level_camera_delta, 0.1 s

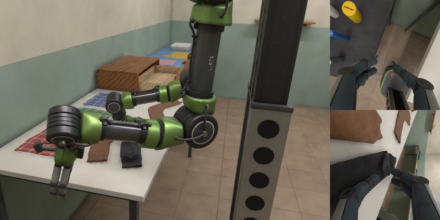R -94 593 1214, 61 53 59, 38 -85 37, 25, tips 0 -22 146, 12 20 147, -12 20 146. L -271 492 644, -21 98 -1, -3 0 100, 34, tips 0 26 145, 12 -25 147, -12 -25 147. Base. Camera 642, 1 37 93, 100 -3 0

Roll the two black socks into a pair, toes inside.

R493497493492500507501t500500500i500501500m500501501 L500500500500500500501t500500500i500500500m500500500 B500500500
